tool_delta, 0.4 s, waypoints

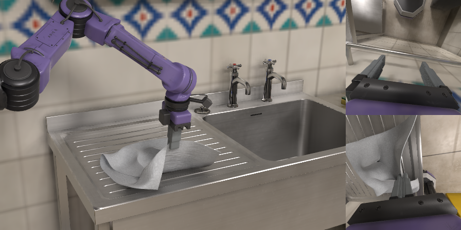R 2 556 1279, -7 98 17, 42 18 -89, 2. L -789 332 1419, 0 100 0, -90 0 -43, 94. Camera 683, 0 34 94, 100 0 0

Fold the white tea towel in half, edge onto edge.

R503449454471499501501 L500500500500500500500
